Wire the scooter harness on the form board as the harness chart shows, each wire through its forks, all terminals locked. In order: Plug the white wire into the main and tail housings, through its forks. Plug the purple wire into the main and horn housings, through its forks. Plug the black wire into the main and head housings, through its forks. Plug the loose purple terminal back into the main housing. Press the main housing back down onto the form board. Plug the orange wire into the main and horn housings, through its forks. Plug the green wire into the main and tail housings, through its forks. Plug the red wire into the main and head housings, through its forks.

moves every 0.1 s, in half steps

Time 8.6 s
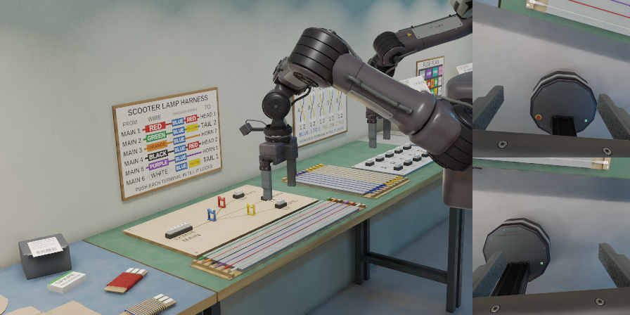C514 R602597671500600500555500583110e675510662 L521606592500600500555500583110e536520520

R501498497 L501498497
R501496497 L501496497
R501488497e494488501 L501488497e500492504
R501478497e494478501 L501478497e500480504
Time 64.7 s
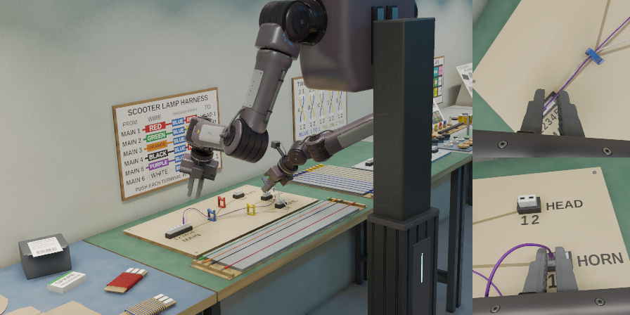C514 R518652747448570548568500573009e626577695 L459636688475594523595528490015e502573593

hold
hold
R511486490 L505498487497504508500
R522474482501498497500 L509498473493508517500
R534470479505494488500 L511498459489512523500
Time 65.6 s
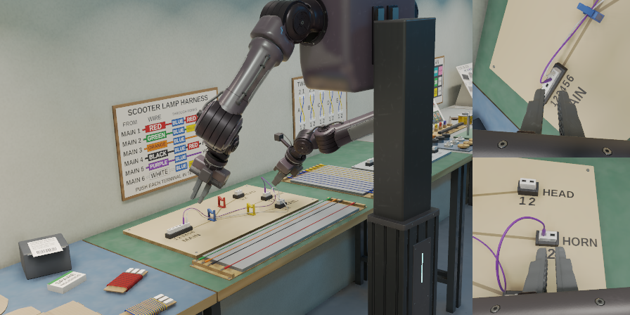C514 R528644741458576549558481579009e635574699 L462635675452586517581551471015e484558580

R532486493509486473506 L514500455487514527500e438446511
R528488493510488475500 L514500455487512524500e454462520
R526490494509488478500 L515502459488512521500e461470530
R523490493508488480500 L514502457487512520500
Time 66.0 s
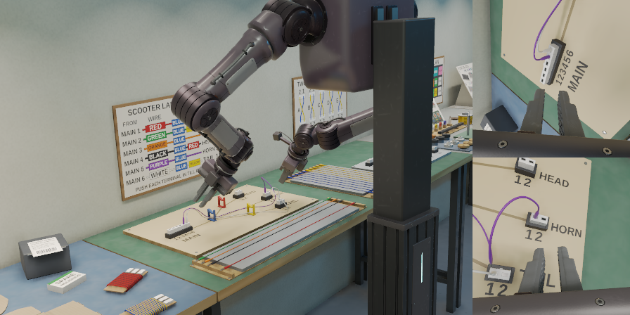C514 R534641739468580551545466583015e637572704 L464635665439577516567561458015e473548584

R524490495509490478500 L514504453485510519500
R526492494510488475500 L517508445480510519500
R528492493509486473500 L517512436475510517500
R531492491508486471500 L518514424469506513500
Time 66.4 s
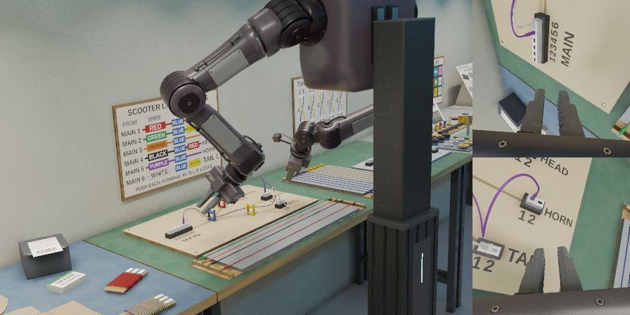C514 R539639738478581554529453583015e636570711 L467637654429570510554563444015e465542597

R534492492510486471500 L523520417465502506500
R534492492509484469500 L525526420463498498500
R536494491506484468500 L523528426464492491500
R535498489505484469500 L520526432467488487500
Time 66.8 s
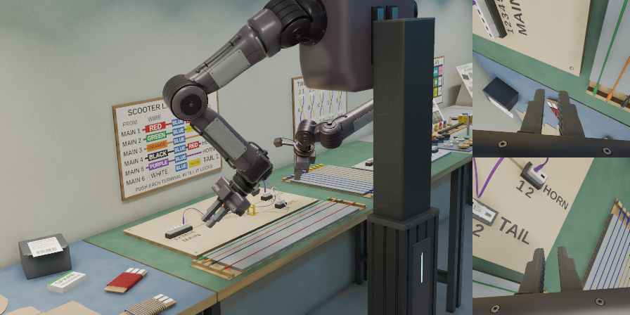C514 R547638737490582557506444582015e632565720 L471642637430571491555546430015e468546593

R535500489505484469500 L515526437468488485500
R536502491502482468500 L514526442470488484500
R538504490499484467500 L513524445470486484500
R538508490499484467500 L515524445470486484500
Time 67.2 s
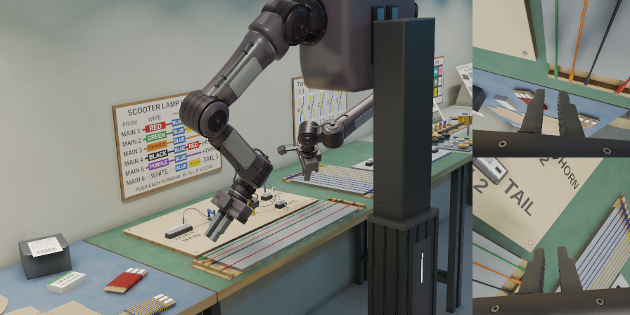C514 R554639734503582558482444581015e630562726 L474648624441573467566521428015e480554578

R538510490499484467500 L514524448472486485500
R539512489497484468500 L512520456476488487500
R538514490496486469500 L509514469484492490500
R539518489493486468500 L505506487494496496500
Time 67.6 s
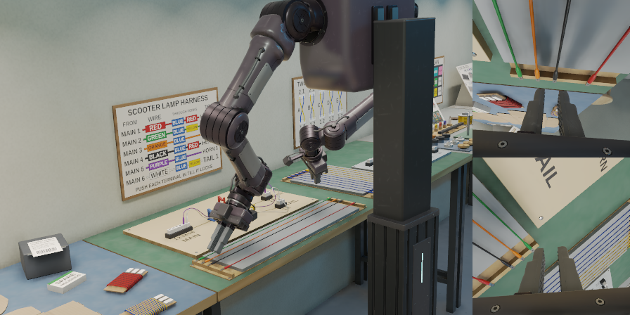C514 R563641733516580557459453578015e629562726 L476652614452571449573501432015e490559574

R538520490490486467500
R538520490490488467500 L500498500
R538520490491488469500 L502498499
R538522490491486469500
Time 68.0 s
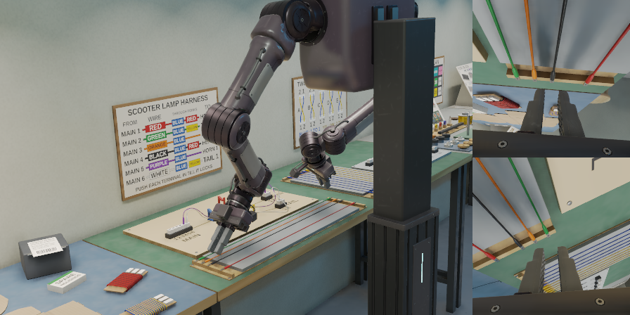C514 R571646731531578554441471575015e630565722 L476653614452571448573500432015e491560574

R539522489490486467500
R539522489490488467500
R536520491492488470500
R530516492493490477500
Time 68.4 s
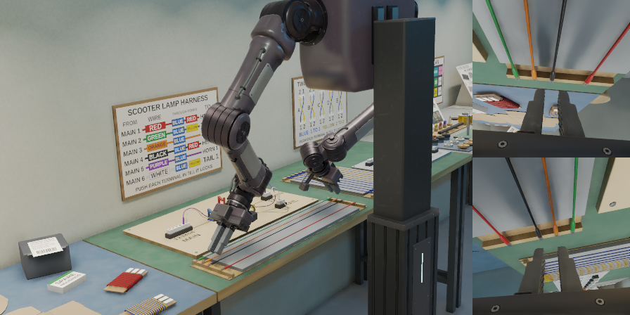C514 R579651729544573553429492570015e630567719 L476653614452571448573500432015e491560574

R520510495494494483500
R512504496
R505500497499498498500
R502500499
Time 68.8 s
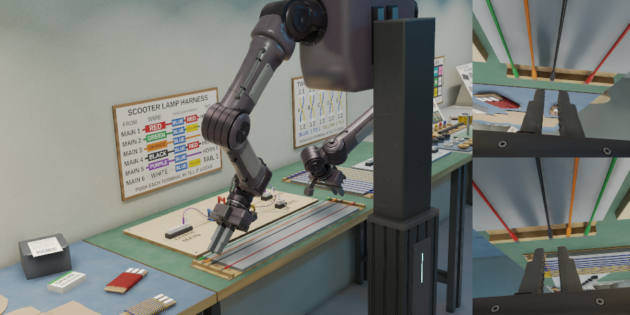C514 R581653728548571552426500568015e630568717 L476653614452571448573500432015e491560574

hold
hold
hold
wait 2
R502514499 L503514501
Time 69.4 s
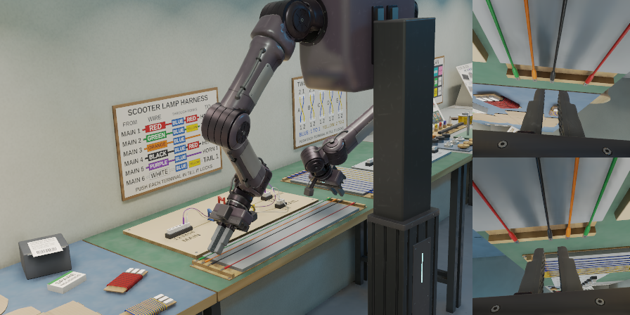C514 R581653728548571552426500568015e629568717 L476653614452571449573500432015e491560574

R502528499 L503528501
R502530499 L504530498
R501524497 L504524498
R502518499 L502516499500500500500
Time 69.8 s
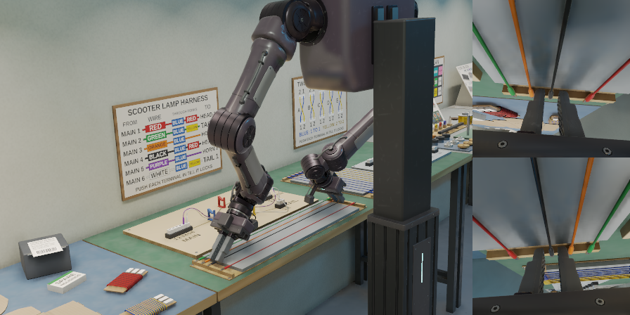C514 R581659728548571552426500568015e627570714 L476659614452571448573500432015e494563576

R502510499 L502508499
L503504501
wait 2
R502500499500500500485 L502498499500500500485
hold
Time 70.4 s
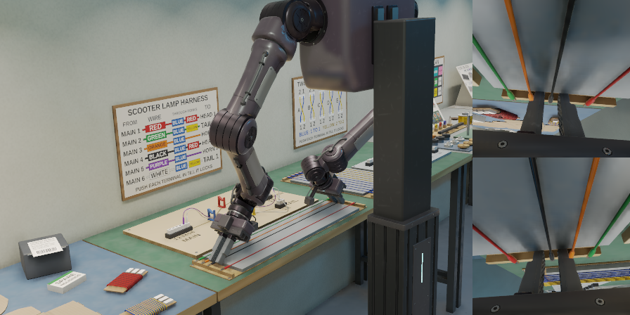C514 R581660728548571552426500568015e627570714 L476660614452571448573500432015e494563577

hold
hold
hold
hold
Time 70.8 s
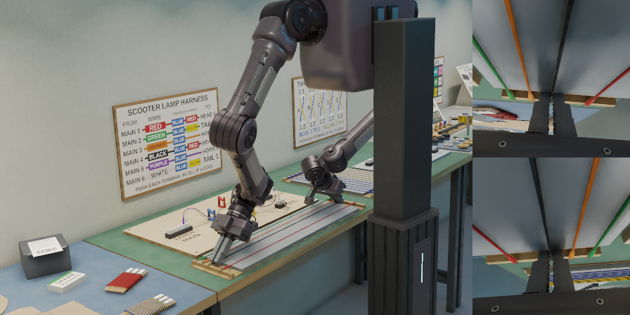C514 R581660728548571552426500568004e627570714 L476660614452571448573500432004e494563577

hold
hold
R500484500 L502484499
R500470500501500502500 L501470502
R497460504502502508500 L499460507508498503500
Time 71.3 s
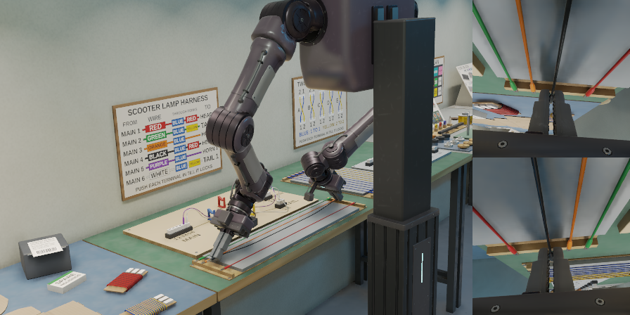C514 R581656728547571552426499568004e628569715 L476656615452571449574501432004e493562576

R493454508504506516500 L495454513516496505500
R487458515506508526500 L492458520522494509500
R487466520507508532500 L489466523528492511500
R487472522508508534500 L488470526532492511500
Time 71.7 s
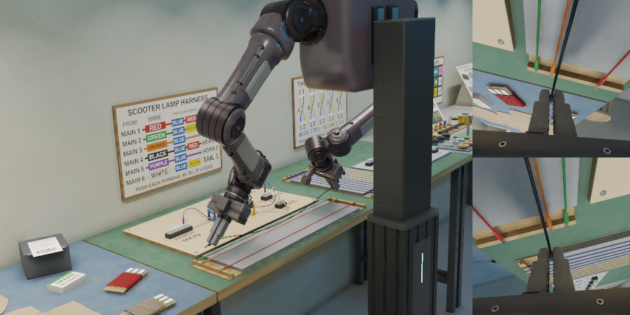C514 R578647732534577553433481571004e635564721 L474648619449577460576518438004e488556572

R485472523508508534500 L488472526532494511500
R485474523508508534500 L487474527533494513500
R484476521506508535500 L485474528533492513500
R484476521507508537500 L487474527532492511500
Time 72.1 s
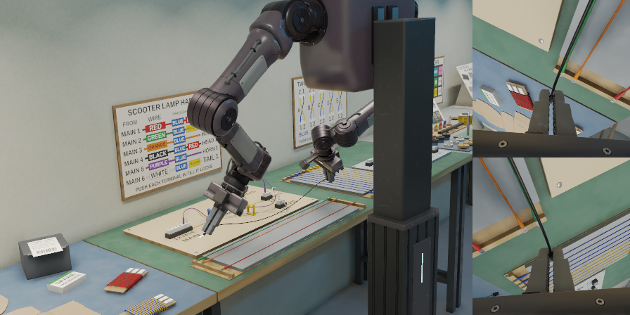C514 R575643736519581555443463574004e641559725 L471643625445580475577537448004e484550569

R485476523509508536500 L487476527532492511500e490488498
R483476524508508534500 L487476527532492511500
R482478522506508535500e523490497 L487478529532492511500
R482478522504510536500e528496488 L486480529533490508500
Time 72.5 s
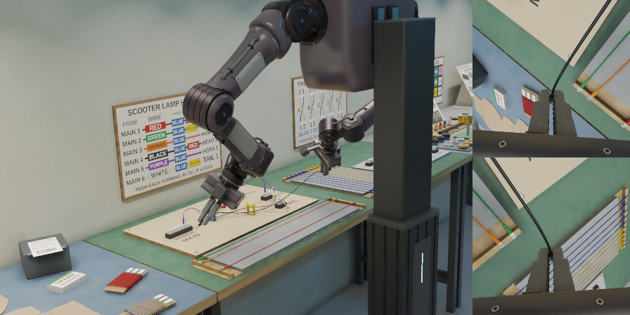C514 R570637742499581559463445575004e646554727 L468637632439579493576556466004e481548569

R485478523504512534500 L486480529532490506500
R482480527504512534500 L486482529533488504500
R482484527501512533500 L485486532535486503500
R479484526498514532500 L485488532534486501500
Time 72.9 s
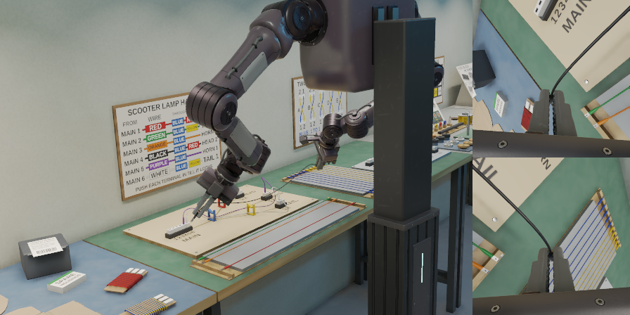C514 R566633748485578561486437576004e652553724 L464634639437577507577563490004e484546565

R479486526496514533500 L487488533533486499500
R480488528496514533500 L486490534532486497500
R481488525493516530500 L486494534531484496500
R479490526492516529500 L485496532532484493500
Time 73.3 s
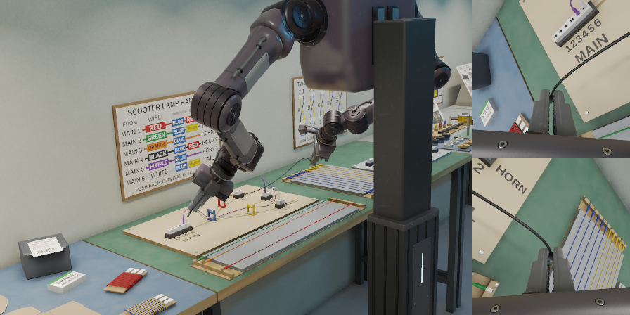C514 R561631754473575560510440579004e656553721 L460632647438576519578561514004e486547563

R479492526490516529500 L485498532531484491500
R479494526489516528500 L486500534530484489500
R479496526488516526500 L486500534530484488500
R481498525486516525500 L487502533529484486500
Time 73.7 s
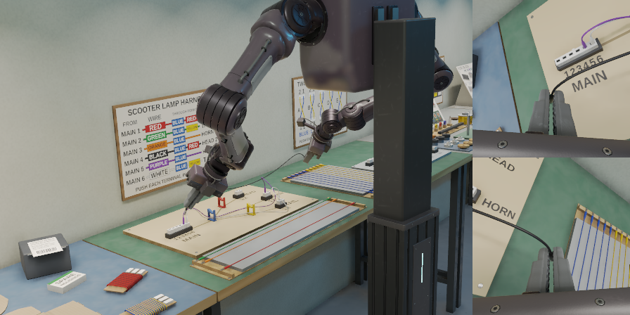C514 R556630760466574558532451581004e657554718 L456632655441576528579548537004e489548561

R480498523485514523500 L487504533528484484500
R480498523485514523500 L486506534530484483500
R479500526483516524500 L485506532530484483500
R478500524483516524500 L487506531528484484500
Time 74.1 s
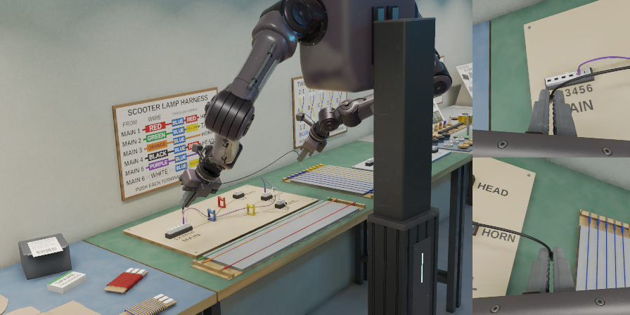C514 R551630766459574553549469581004e656557716 L453634662447576538578528556004e493552561

R480498523485516523500 L487506533528484484500
R481500525485516523500 L487504536528484484500
R479500526485514523500 L486506534528484484500e512522516
R479502526485514523500 L485510532530484483500e512522519
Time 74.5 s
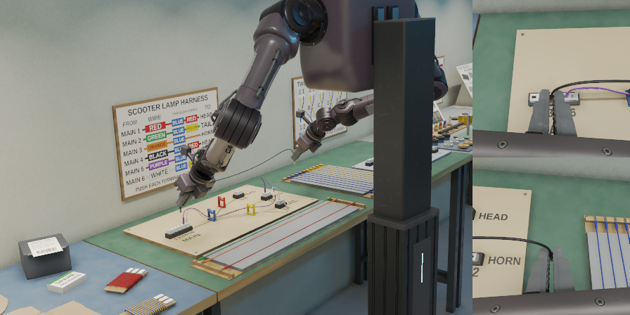C514 R546630772452572550562488578004e653560713 L450636670451573547573505569004e497557564

R480508523484514521500 L487514531528486484500
R487518515489510514500 L493524521517490489500
R495526507496506509500 L496532511509494496500
R498526501 L499532503
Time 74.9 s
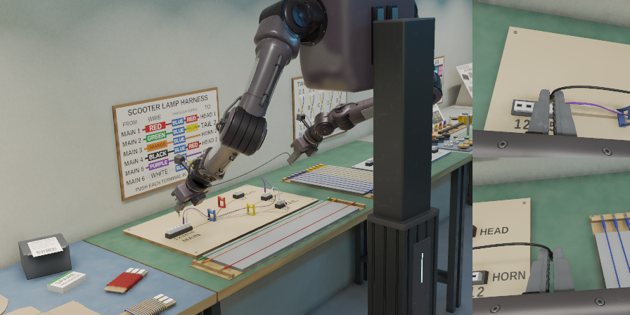C514 R544635775448571548568500573004e649564712 L448642674452571552567491573004e500562569

R501520497 L504526498
R501510497 L501512497
R502504499
hold
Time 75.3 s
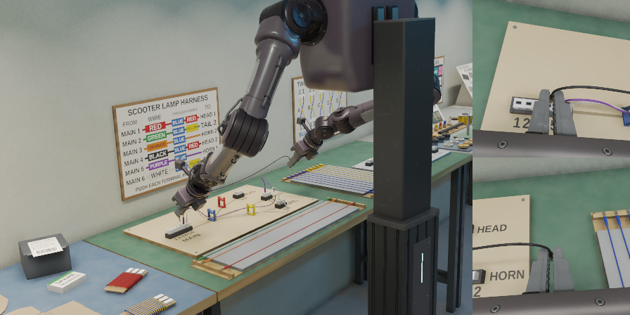C514 R544638775448570548568500573004e647565711 L448645674452570552568491573004e501563570

R502498499
hold
hold
hold
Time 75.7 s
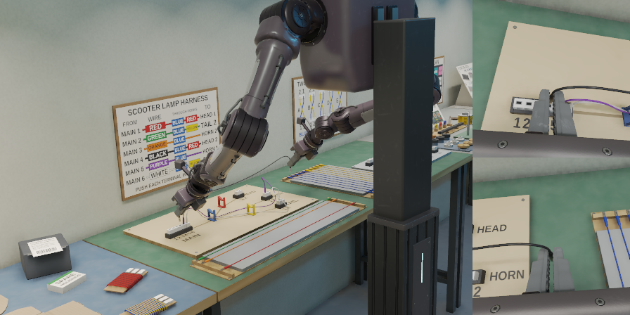C514 R544637775448570548568500573004e647565711 L448645674452570552568491573004e501563570

hold
L501500497
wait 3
L502504499
L502512499
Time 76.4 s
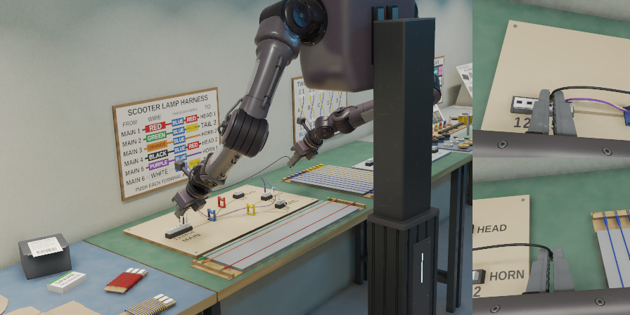C514 R544637775448570548568500573004e647565711 L448646674452570552568491573004e501563570

L502514499
L502512499
L504514498497500504500
L504518500494500505500
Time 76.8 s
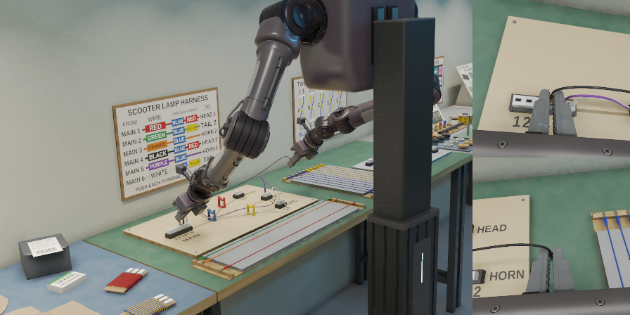C514 R544637775448570548568500573004e647565711 L448649674451570552568494573004e502565572

L505524497492500506500
L505530497490500507500
L507526496
hold
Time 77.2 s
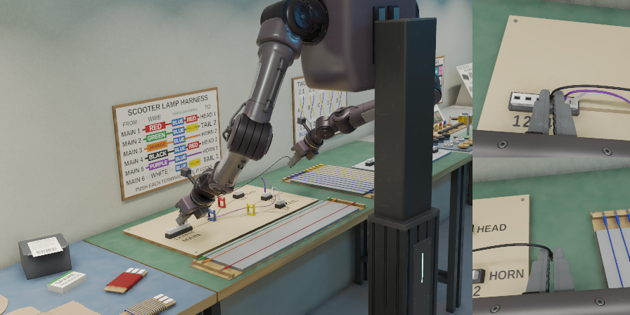C514 R544637775448570548568500573004e647565711 L448651675447569549567500574004e503567575

L503506496498500496500
L501498497499500494500
L501496497
hold
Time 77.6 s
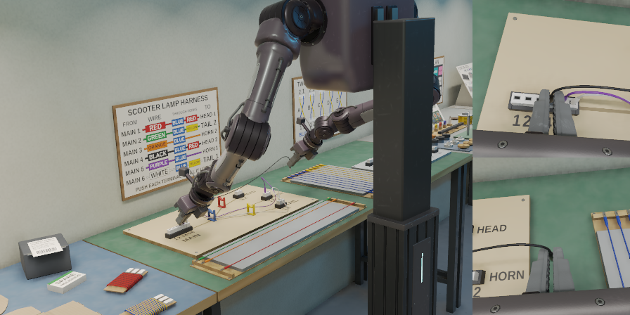C514 R543638775448571548568500573004e647565711 L448651675449571548568498574004e503567574

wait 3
L502496499
hold
hold
L502498499499500503510
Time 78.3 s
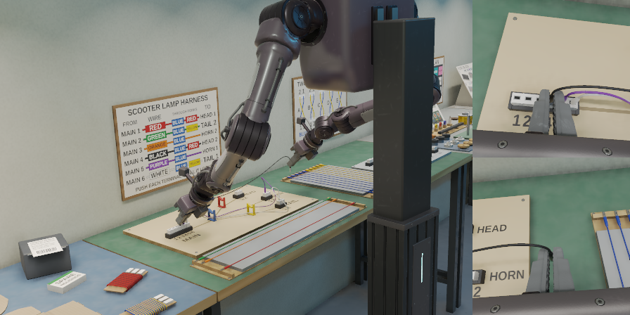C514 R543637775448570548568500573004e648565711 L448651675449571548567498574004e503566574

L502500499499500503505
L501500497
hold
hold
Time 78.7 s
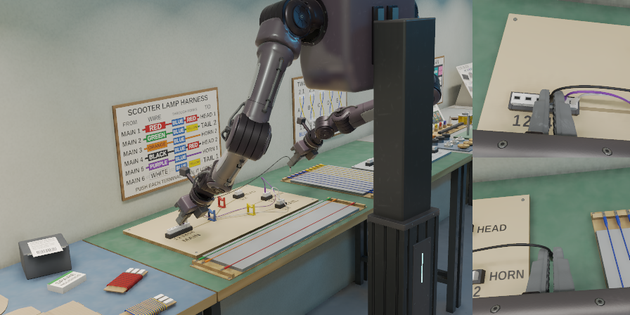C514 R544637775448570548568500573004e648565711 L448651674448571548567499574008e503567575

hold
L502500499
hold
hold
L512486492
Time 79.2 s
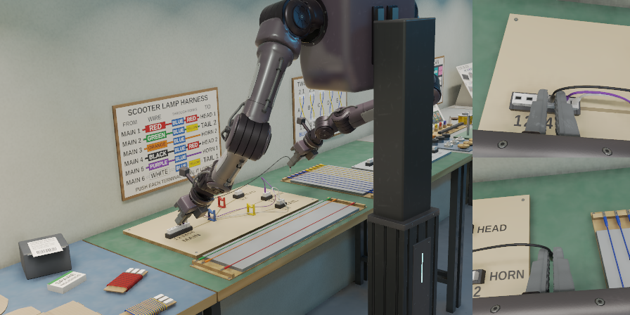C514 R544637775448570548568500573004e647565711 L448651674448571548567499574008e503567575

L522474487497500499500
L535460494492500493500
L545452509485500483500
R502500499 L548454530479500477500e492506515
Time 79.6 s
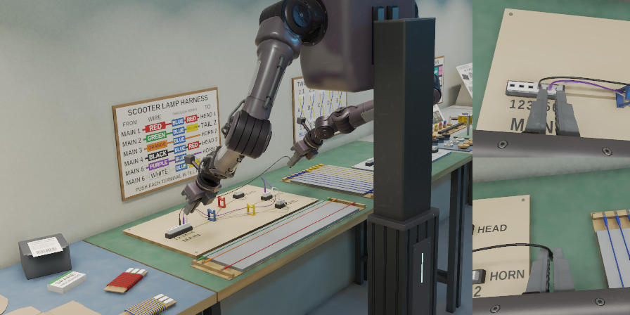C514 R544637775448570548568500573004e648565711 L457642675455579542568500574009e503564570

R504504503e497496508 L548462548476500474491
R505510506 L543476568476500474500
R508514507 L540492581477500476500
R505518502 L535512574481500480500
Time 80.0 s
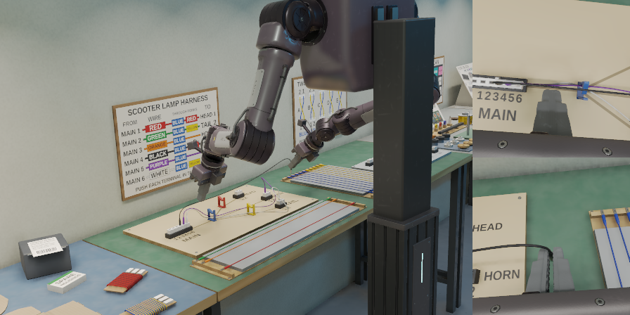C514 R545640776448570548568500573004e647564712 L465639690470592527567500574000e505572586

R502516499 L526528556488502486500
R498512492 L514542529494500492500
R493506486 L505548506
R489506483 L500550496
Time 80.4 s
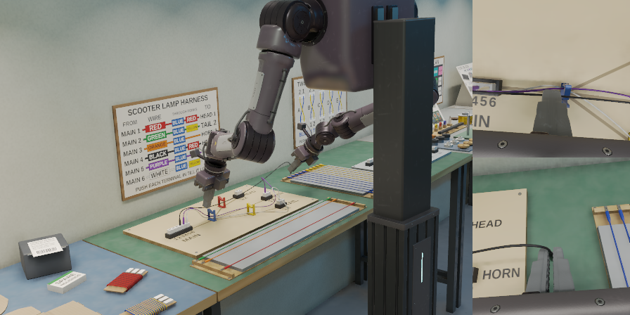C514 R544643775448570548568500573004e646565711 L468649696475594523567500574000e506575599

R488506486 L500548496
R489504487 L505532493
R490500489 L511518490
R491498487 L511512490
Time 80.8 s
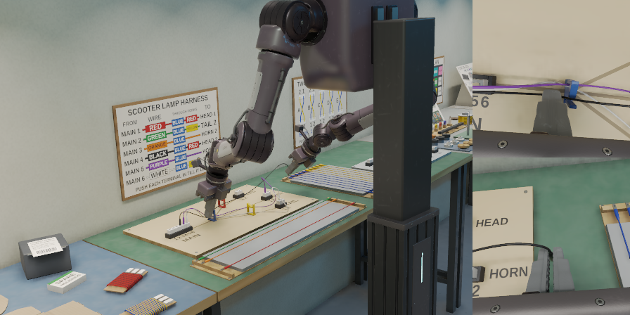C514 R541644773448570548568500573004e644567710 L469656694475594523567500574000e506575599

R491496487 L506512495
R488492490 L499512498
R487484495 L496512504
R486470507 L489508510
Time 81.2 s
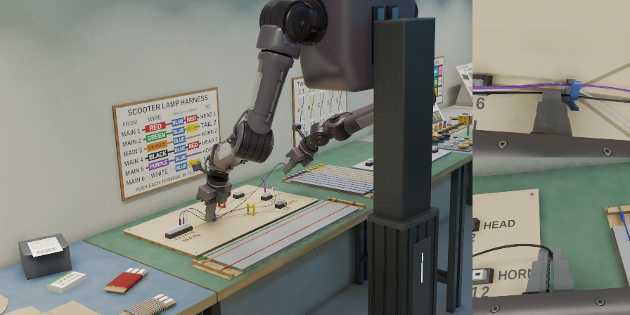C514 R538642771448571548568500573004e643567710 L469658695475594523567500574000e505575600

R480456519 L487502513
R464440527504500503500 L489498510
R444428528505498506500 L495500503
R430430530509500509500 L497500499
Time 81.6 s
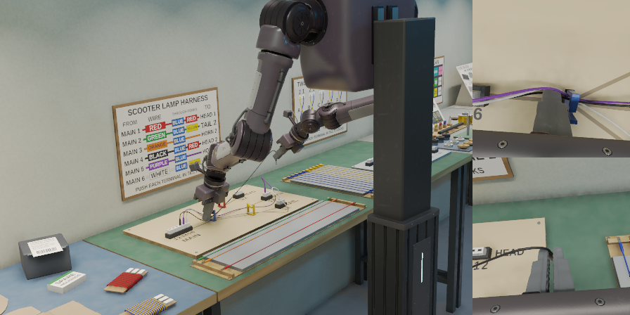C514 R529628778445567550567500574004e639567713 L467659697475594523567500574000e505575603

R419440534510500511500
R410460540511500513500
R406480545511500513500
R406498545512500512500e403500521 L500496500
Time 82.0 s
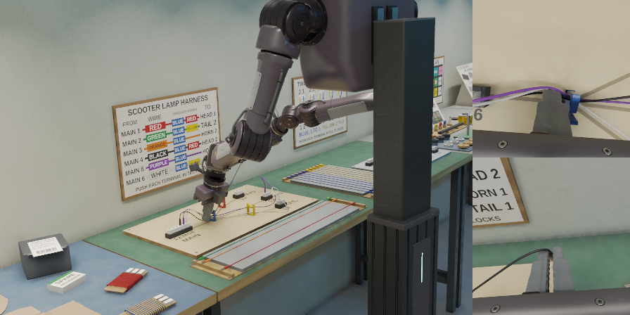C514 R508621787440558555568500574004e623569717 L467659697475594523567500574000e505575603

R412512544512500512500e399492517 L501490497
R439536535510500511500e410492507 L503474496
R469556522505500506500 L504458498
R493566513 L510450506
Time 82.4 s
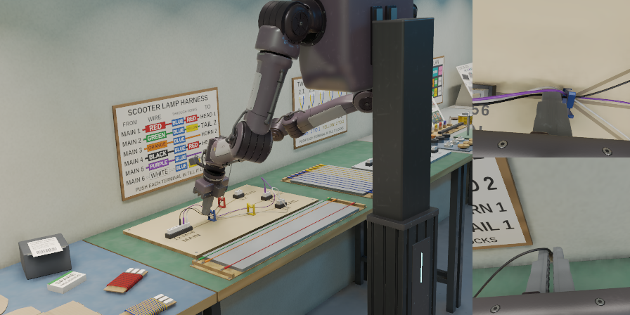C514 R496631795437551558567500574004e605568719 L467652697475594523567500574000e505575601

R504564507 L514450524
R509550504 L524462557
R505532502 L532476587
R503518501 L536486600
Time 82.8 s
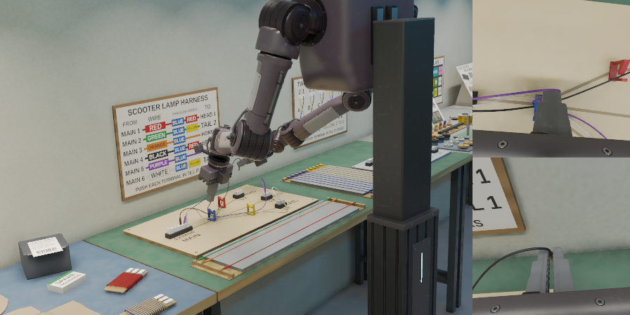C514 R496640795437551558567500574004e595566718 L472646710475594523567500574000e505576609

R504510500 L542490611
R506504499 L538494604
R503502496 L535494597
R502500495 L528504578
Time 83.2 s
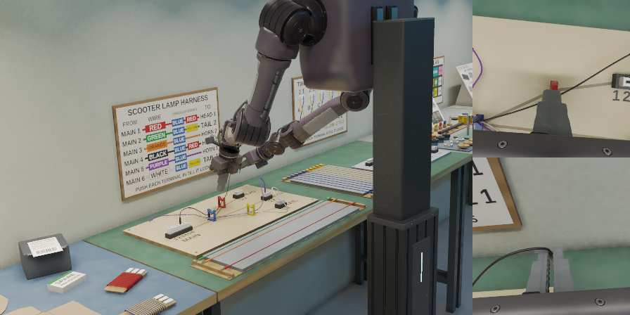C514 R497642796437551558568500574004e594566718 L480645733475594523567500574000e506572631

R501498493 L520516555
R500500491 L511530526
R499498489 L504538504
R499496489 L506534490
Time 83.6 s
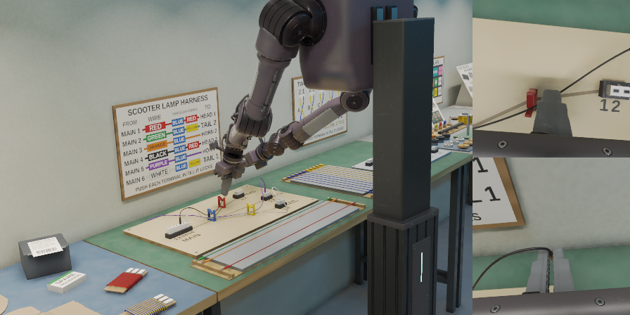C514 R496643795437551558568500574004e594566717 L482652738475594523567500574000e508568641

R501496488 L512522488
R501496488 L516514483
R499496489 L517508480
R500498491 L514510484
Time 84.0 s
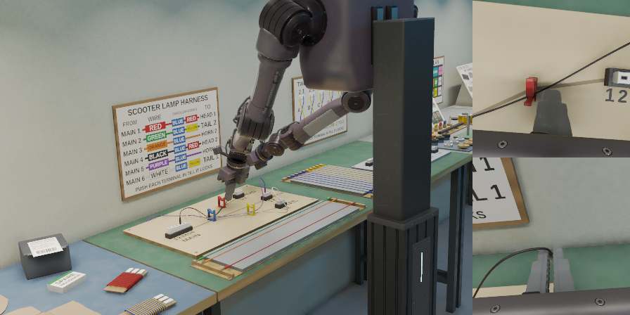C514 R496642793437551558568500574004e595567716 L484655736475594523567500574000e509570639

R500498491 L509512491
R504498489 L500512500
R511496486499500498500 L490510507
R517496480 L484506512
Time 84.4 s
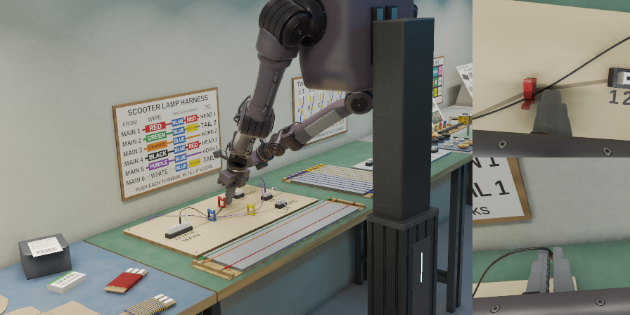C514 R497642791437552558568500574004e597568716 L484659736475594523567500574000e510569641

R517496476497500499500 L484500512
R512496483 L490496507
hold
R501498497
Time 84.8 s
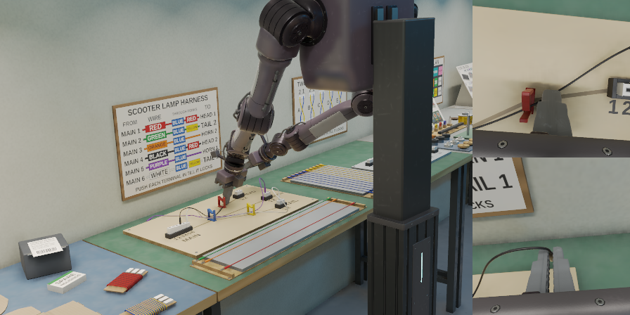C514 R499642788437553557568500574004e602570714 L482659738475594523567500574000e510567645

hold
hold
hold
hold
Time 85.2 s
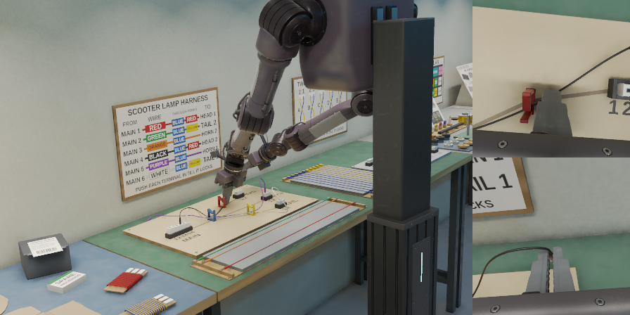C514 R499642788437553557568500574004e602570714 L482659738475594523567500574000e510567645

R501496497
hold
L500496496
hold
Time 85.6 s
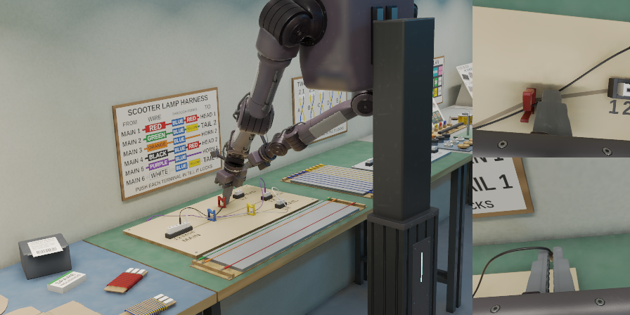C514 R499642788437553557568500574004e602570714 L482659738475594523567500574000e510567644

hold
L501498497
hold
hold
